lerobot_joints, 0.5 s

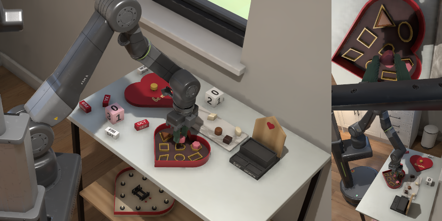R joints 55 49 88 0 43 -104, 297 -448 60, 0 0 -100, 76 -65 0, 28. Torso joints 463. Base. Camera -1076 -381 1360, 76 -1 -65, 4 -100 6
{"j1.pos": 54.7, "j2.pos": 49.1, "j3.pos": 88.1, "j4.pos": 0.1, "j5.pos": 42.6, "j6.pos": -104.0, "grip.pos": 25, "t1.pos": 462.7, "forward.pos": 0.0, "left.pos": 0.0, "turn_left.pos": 0.0}

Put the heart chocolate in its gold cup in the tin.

{"j1.pos": 54.8, "j2.pos": 51.5, "j3.pos": 88.1, "j4.pos": 0.1, "j5.pos": 40.3, "j6.pos": -104.5, "grip.pos": 20, "t1.pos": 462.7, "forward.pos": 0.0, "left.pos": 0.0, "turn_left.pos": 0.0}
